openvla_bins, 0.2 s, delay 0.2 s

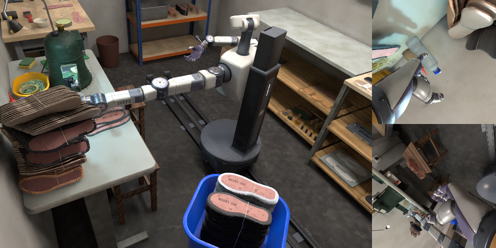R 10 -521 2085, -62 20 -76, -35 80 49, 47, tips 15 16 124, 21 78 125, 4 78 125, -13 78 122, -28 80 110. L -604 -114 1278, -54 -43 -72, 73 -67 -14, 96, tips 15 -7 124, 27 -143 96, 5 -156 98, -13 -55 121, -27 -57 109. Base. Camera 1706, 6 -76 -65

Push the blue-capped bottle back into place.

128 128 128 128 128 128 124 128 128 128 128 128 128 128 128 128 128 128 128 128 128 128 128 128 129 128 128 128 255 128 128 128 128 128 128 127 131 133 128 128 128 128 128 128 128 128 128
